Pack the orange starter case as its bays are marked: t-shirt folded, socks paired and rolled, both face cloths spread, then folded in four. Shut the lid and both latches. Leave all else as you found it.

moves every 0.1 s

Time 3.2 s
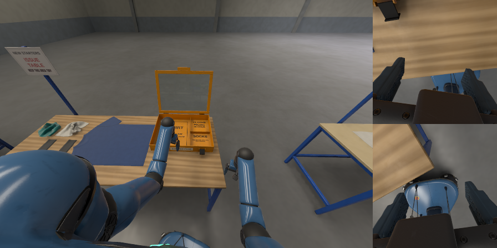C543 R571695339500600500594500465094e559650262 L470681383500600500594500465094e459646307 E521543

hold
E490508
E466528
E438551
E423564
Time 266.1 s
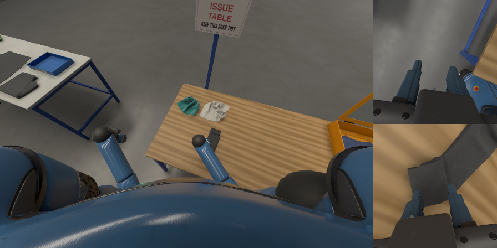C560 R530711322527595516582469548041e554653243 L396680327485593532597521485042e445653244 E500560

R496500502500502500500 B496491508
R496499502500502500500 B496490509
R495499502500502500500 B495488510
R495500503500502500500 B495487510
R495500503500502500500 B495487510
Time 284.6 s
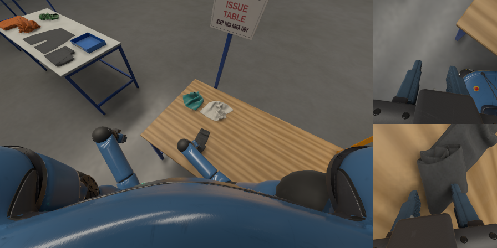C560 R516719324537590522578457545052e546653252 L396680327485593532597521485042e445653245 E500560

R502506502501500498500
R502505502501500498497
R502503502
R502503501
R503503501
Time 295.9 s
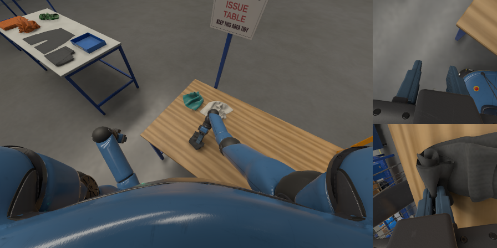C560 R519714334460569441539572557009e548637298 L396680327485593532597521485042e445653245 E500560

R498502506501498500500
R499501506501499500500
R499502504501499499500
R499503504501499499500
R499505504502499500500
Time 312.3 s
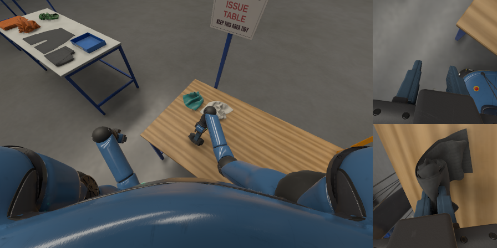C560 R515702336471589465558545567013e546647278 L396680327485593532597521485042e445653245 E500560

R502485499504511496500
R502486498504512496500
R502487498504513496500
R502487498503514496500
R503487499502515497500
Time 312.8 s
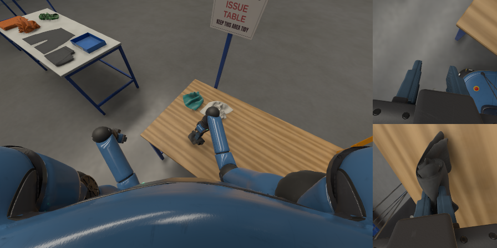C560 R516695335471593478575537556013e547650270 L396680327485593532597521485042e445653245 E500560

R503488499502515497500
R503489498501515497500
R502489498501515497500
R502490498501515498500
R502490498500515499500
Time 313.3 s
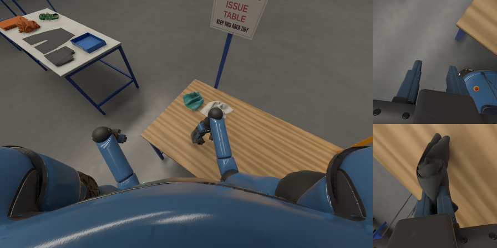C560 R518689334470595490590531531013e548652264 L396680327485593532597521485042e445653245 E500560

R503491498500515499500
R503492499500515500500
R503492500500514501500
R503492500499514501500
R504492500499514501500
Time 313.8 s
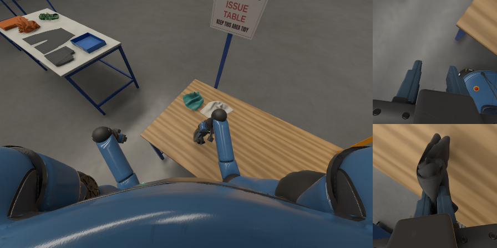C560 R519685334468595497594532508013e549652260 L396680327485593532597521485042e445653245 E500560

R504492501500514502500
R504493501500514502500
R505493501500515503500
R506493502500515503500
R506494502500514503500
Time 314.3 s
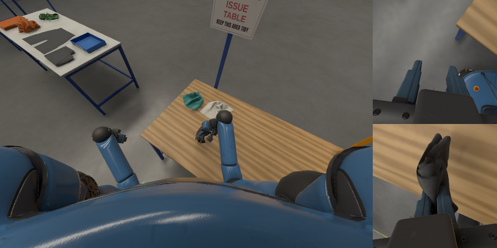C560 R522680335464593507591537480013e551653256 L396680327485593532597521485042e445653245 E500560

R505494502501514503500
R505494503501514503500
R506494503501514503500
R506494503501515503500
R506495503502515503500
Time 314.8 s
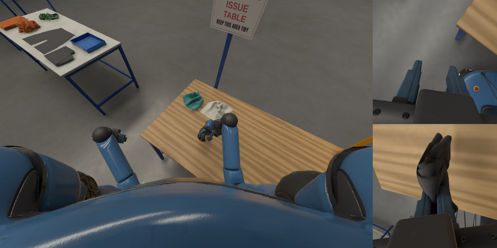C560 R525678336462591518582542460013e551653251 L396680327485593532597521485042e445653245 E500560

R506495503502514503500
R507495502502514503500
R507495503502515502500
R506495503502515502500
R506495502501514502500
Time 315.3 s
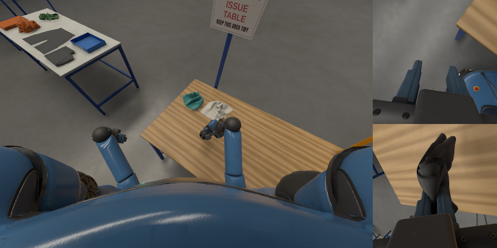C560 R529675338465588532564547440013e552653246 L396680327485593532597521485042e445653245 E500560

R507496503502514502500
R508496503502514502500
R508496503502515502500
R508495504502515502500
R508495504503514502500
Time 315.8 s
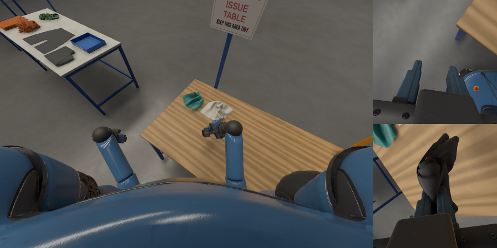C560 R533672340472585544545552427013e552653241 L396680327485593532597521485042e445653245 E500560

R508496503503514502500
R509497504502515501500
R510496504502515501500
R510496504503515501500
R510497504503515501500
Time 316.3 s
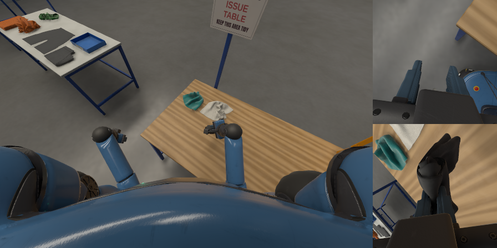C560 R538671342484583554522556421013e552653237 L396680327485593532597521485042e445653245 E500560

R509497505503515501500
R510497505503515500500
R511497505503514500500
R510497505503514501500
R507498503503510501500
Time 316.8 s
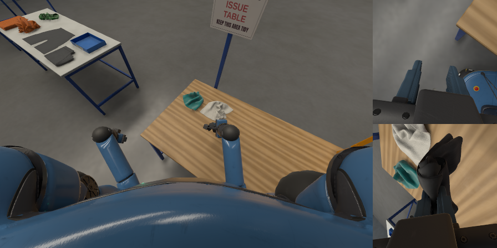C560 R544669345499579561501561421012e553653236 L396680327485593532597521485042e445653245 E500560

R503499501501505500500
hold
hold
hold
B500499499
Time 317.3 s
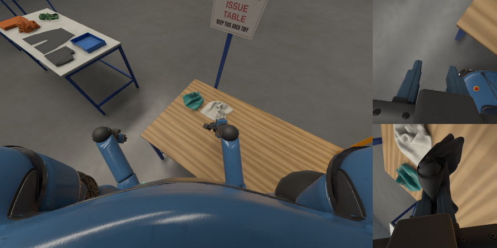C560 R544669345500579561500561421012e553653236 L396680327485593532597521485042e445653245 E500560

B498496495
B495490487
B491483479
R503499498501500501500 B488477471
B485471464
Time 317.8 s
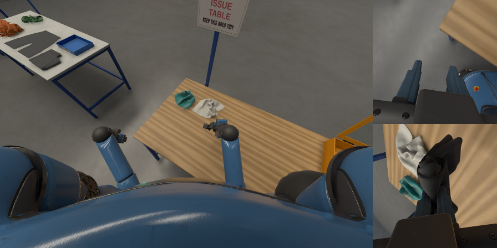C560 R544669345500579561500561421012e552653237 L397681327485593532597521485042e444653244 E500560

B482467458
B480463453
B478461448
B477458445
B476457444
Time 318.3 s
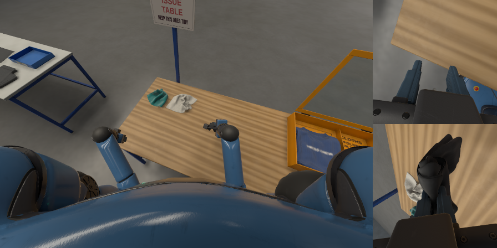C560 R544669345500579561500561421012e551653237 L397680327485593532597521485042e442653244 E500560

B475456443
B475456442
B476458444
B478460448
B480463452
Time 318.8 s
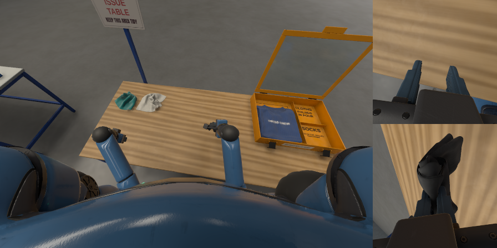C560 R544669345500579562500562421012e550653237 L396680328484593532597521485042e441653245 E500560

B482466456
B484471462
R499500501 B487476468
B490482475
B494487484
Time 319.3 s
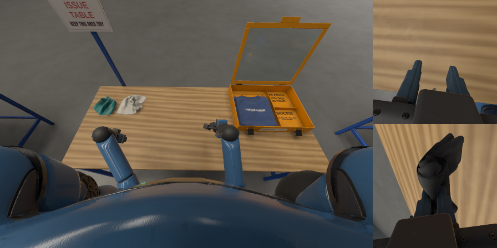C560 R544669345500579562500562421012e551653236 L396680328484593532596522485042e443653245 E500560

B497493492
B500497498
B500495500
B500489500
B500483500
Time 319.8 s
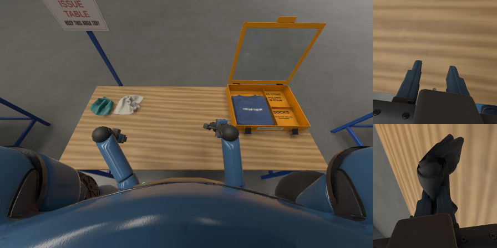C560 R545669345501579561500561421012e554653235 L397681327485593532597521485042e446653244 E500560

B500477500
B500471500
B500466500
B500463500
B500459500
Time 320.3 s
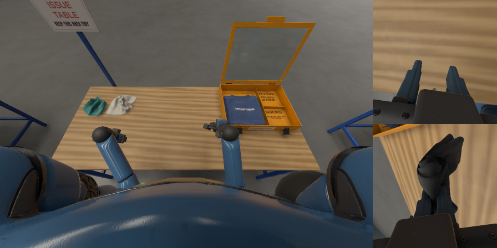C560 R544669345500579562500562421012e551653235 L397680327485593532597521485042e443653245 E500560

B500455500
B500451500
B500448500
B500445500
B500443499
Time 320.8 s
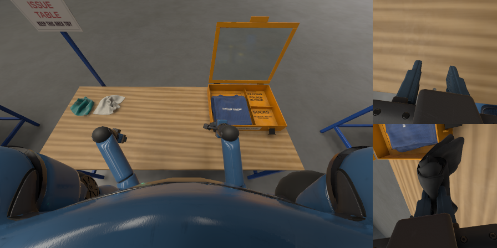C560 R544669345500579562500562421012e550653235 L396680328485593532597521485042e442653245 E500560

B500441499
B500440500
B500440500
B500440500
B500440500
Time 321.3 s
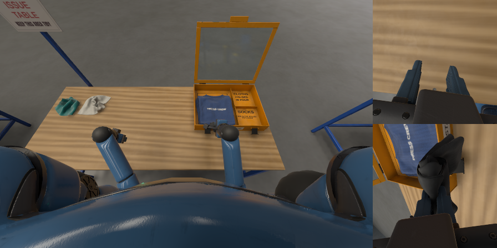C560 R544669345500579562500562421012e550653235 L396680327485593532597521485042e441653245 E500560

B500440500
B500442500
B500444500
B500447500
B500449499
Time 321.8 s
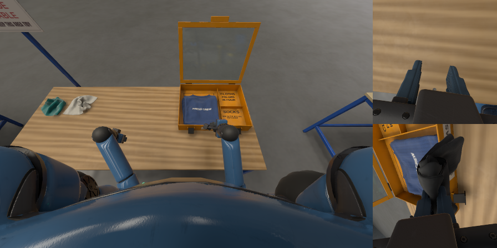C560 R544669345500579562500562421012e550653235 L396680327484593532597521485042e442653245 E500560

B500453499
B500457500
B500461500
B500464500
B500469500
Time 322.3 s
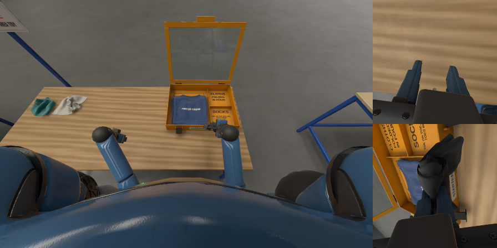C560 R544669345500579562500562421012e551653235 L396680327484593532597521485042e443653245 E500560

B500475500
B500481500
B500486500
B500491500
hold
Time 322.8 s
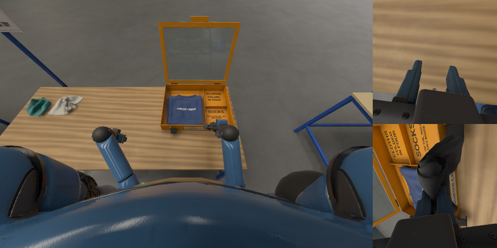C560 R544669345500579562500562421012e552653235 L396680327484593532597521485042e444653245 E500560

hold
hold
hold
hold
hold
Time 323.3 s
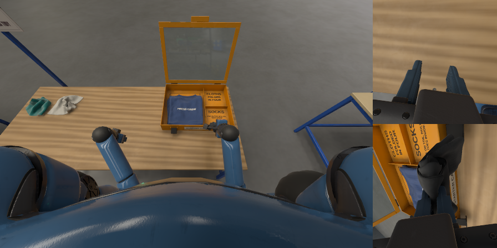C560 R544669345500579562500562421012e553653235 L397680327485593532597521485042e445653245 E500560

hold
hold
hold
hold
hold
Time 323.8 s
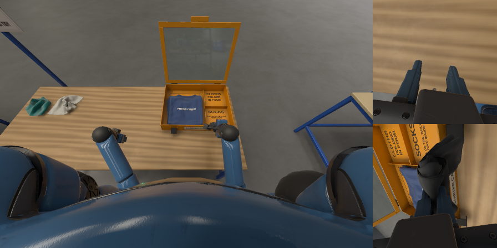C560 R544669345500579562500562421012e553653235 L397680327485593532597521485042e445653245 E500560

hold
hold
hold
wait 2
R505499511
R511498522
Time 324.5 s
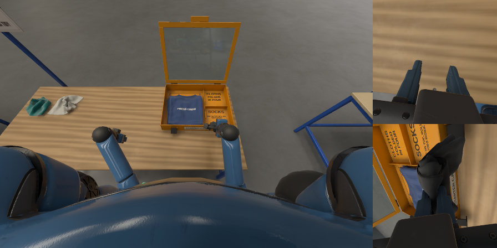C560 R545669347500579562500562421012e553653237 L397680328485593533597521485042e445653245 E500560

R513498526499500500500
R513499525498500500500
R512499524
R512498524
R511499522499501500500
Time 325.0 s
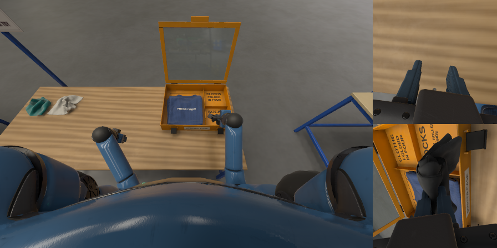C560 R551668359500580560500560420012e552653252 L396680327485593532597521485042e445653244 E500560

R510499521
R511501522498500500500
R512503523
R511505524498500501500
R511507524498501501500
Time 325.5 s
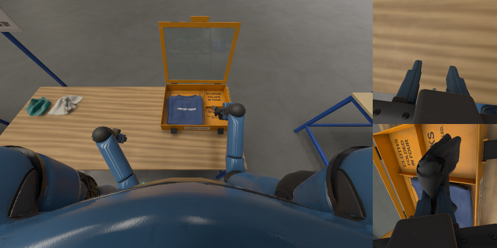C560 R558670373499582557500557418012e553651266 L396680327485593532597521485042e445653245 E500560

R510510522498501500500
R509511519498501500500
R507511514497500500500
R505512510497500500500
R503514506
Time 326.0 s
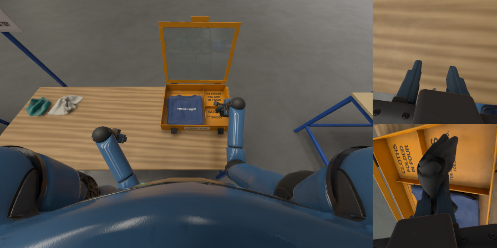C560 R562675382500585553500553415012e555649275 L396680327485593532597521485042e445653245 E500560

R502515503498501500500
R501517501
R501519501498500500500
R501521500497500500500
R501520501
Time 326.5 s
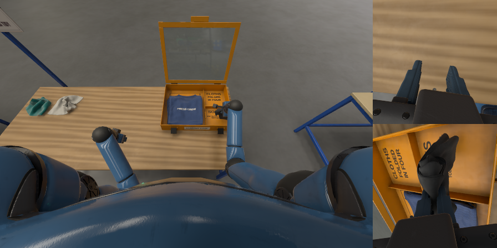C560 R563685384500587550500550413012e555648276 L396680328485593532597521485042e445653245 E500560

R500519502498500500500
R500517502497500500500
R500515503496501500500
R500513505495501501500
R500511508494500501500
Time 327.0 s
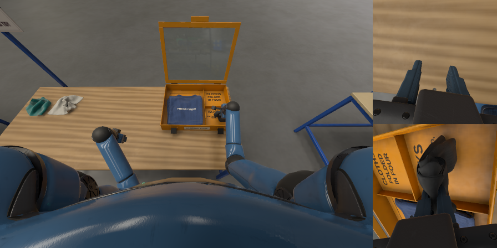C560 R563695385500589545500545411012e555647281 L396680328485593532597521485042e445653245 E500560

R500511509494500500500
R500510510496500500500
R500509510497500500500
R500509510
R500509511
